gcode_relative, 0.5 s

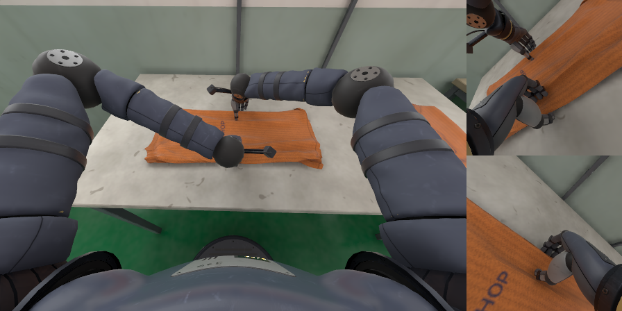R 691 -13 17, -2 0 -100, 100 -2 -2, 40, tips 14 18 124, 21 73 125, 4 74 125, -13 74 122, -28 75 109. L 447 -8 17, 5 -1 -100, -100 2 -5, 40, tips 15 -19 125, 21 -74 126, 4 -75 125, -13 -73 122, -28 -76 109. Base. Head 0 55. Camera 121 0 494, 57 0 -82, 0 -100 0

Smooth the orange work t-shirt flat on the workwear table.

T1 G91 G1 X-5.4 Y0.2 Z0.1 A0.0 B0.0 C0.0 S25.6
T1 M100 (thumb) -0.3 4.2 -0.2
T1 M100 (index) 0.0 -7.6 0.0
T1 M100 (middle) 0.1 -6.0 0.0
T1 M100 (ring) 0.0 -7.7 0.0
T1 M100 (little) -0.2 -7.9 0.0
T2 G91 G1 X6.2 Y-0.3 Z-0.8 A0.0 B0.0 C0.0 S23.9
T2 M100 (thumb) 0.1 -6.5 0.1
T2 M100 (index) 0.1 5.8 0.8
T2 M100 (middle) 0.0 6.1 0.1
T2 M100 (ring) 0.0 7.7 0.0
T2 M100 (little) -0.1 7.6 0.0
